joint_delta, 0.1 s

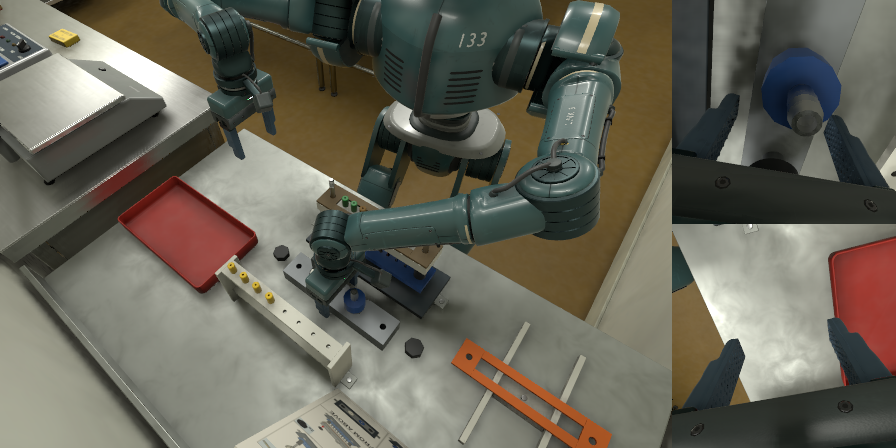R joints 117 71 -99 131 -73 96 -18, 324 -265 223, 1 0 -100, 98 -19 0, 74. L joints 94 6 -114 81 -82 67 -29, 465 -18 34, 0 -1 -100, 98 -19 1, 76. Torso joints 365. Base. Camera 741 172 730, -49 -32 -81, -47 88 -6

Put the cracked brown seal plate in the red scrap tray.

L499500499501500500501500 B500500500
